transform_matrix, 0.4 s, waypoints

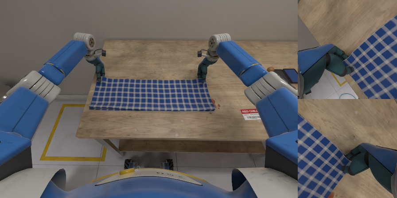R 618 -308 908, -64 0 -77, 77 -1 -64, 16, tips 15 32 124, 22 62 126, 4 62 125. L 625 281 908, -64 0 -77, -77 0 64, 15, tips 15 -32 124, 21 -61 125, 4 -62 125. Base. Head 0 58. Camera 124 0 1498, 53 0 -85, 0 -100 0
right matrix: 0.003 0.768 -0.641 0.618 1.000 -0.006 -0.001 -0.308 -0.004 -0.641 -0.768 0.908; gripper: 0.016; thumb: 0.015 0.032 0.124; index: 0.022 0.062 0.126; middle: 0.004 0.062 0.125
left matrix: -0.002 -0.767 -0.641 0.625 -1.000 0.000 0.004 0.281 -0.003 0.641 -0.767 0.908; gripper: 0.015; thumb: 0.015 -0.032 0.124; index: 0.021 -0.061 0.125; middle: 0.004 -0.062 0.125
base: 0.000 0.000 0.000
head: -0.001 1.012

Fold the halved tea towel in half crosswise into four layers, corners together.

right matrix: 0.003 0.775 -0.632 0.621 1.000 0.000 0.006 -0.307 0.004 -0.632 -0.775 0.910; gripper: 0.017; thumb: 0.016 0.030 0.125; index: 0.021 0.062 0.125; middle: 0.004 0.063 0.125
left matrix: -0.002 -0.775 -0.632 0.628 -1.000 0.000 0.004 0.281 -0.003 0.632 -0.775 0.910; gripper: 0.017; thumb: 0.016 -0.031 0.124; index: 0.021 -0.062 0.125; middle: 0.004 -0.063 0.125
head: -0.002 1.011
